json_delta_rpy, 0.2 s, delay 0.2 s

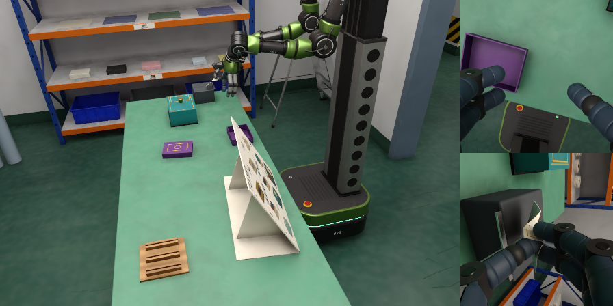R 554 -259 132, 88 2 -47, 47 1 88, 0, tips 0 -5 144, 12 6 146, -12 5 146. L 575 94 199, 17 8 -98, 15 -99 -5, 57, tips 0 38 146, 12 -36 146, -12 -36 146. Base. Camera 891 1607 867, -17 -82 -54, -97 23 -5

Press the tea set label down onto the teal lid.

{"right": {"position": {"x": -7.4, "y": 46.8, "z": 3.7}, "rotation": {"roll": -0.1, "pitch": -0.2, "yaw": 4.5}, "thumb": {"thumb_x": 0.0, "thumb_y": 1.0, "thumb_z": -1.0}, "index": {"index_x": 0.0, "index_y": -1.0, "index_z": -1.0}, "middle": {"middle_x": 0.0, "middle_y": -0.9, "middle_z": -0.8}}, "left": {"position": {"x": 0.0, "y": -0.3, "z": -0.5}, "rotation": {"roll": 0.0, "pitch": 0.0, "yaw": 0.2}}}
